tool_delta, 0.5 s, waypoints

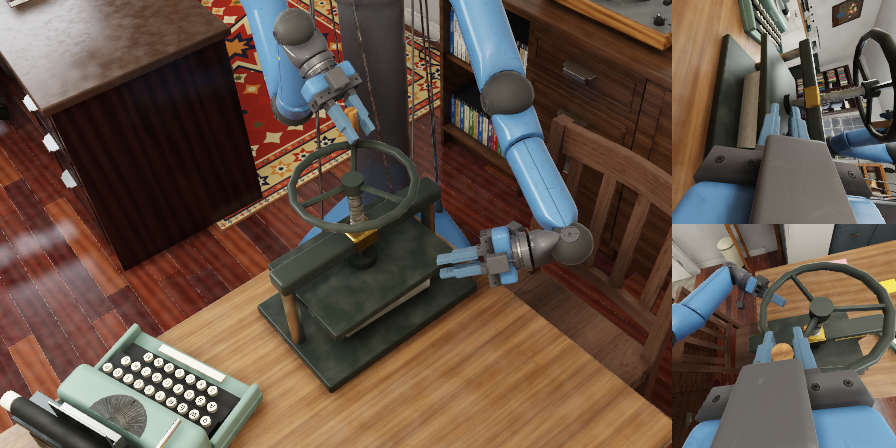R -49 869 1074, 47 60 -65, -81 0 -59, 26. L 87 1062 907, -98 21 3, -16 -85 50, 16. Camera 1247, -8 71 70, 99 11 0

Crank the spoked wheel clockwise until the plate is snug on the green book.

R568463597501500499474 L501498499500500500500
